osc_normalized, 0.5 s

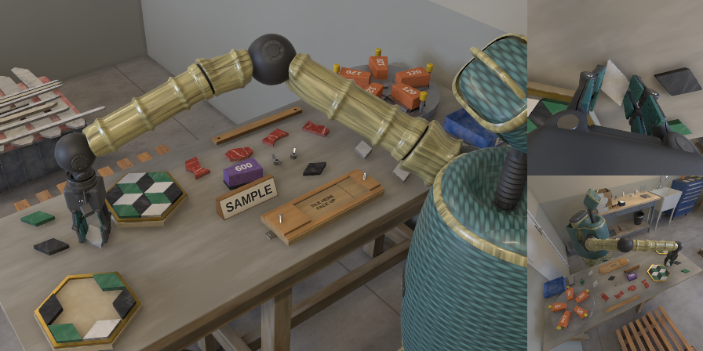R 924 -83 25, 0 0 -100, 98 18 0, 42. Base. Camera 341 913 1039, 13 -78 -62, -99 -17 0

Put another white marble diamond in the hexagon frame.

[-0.002, -0.005, 0.098, 0.000, 0.000, 0.000, 0.34, 0.000, 0.000, 0.000]
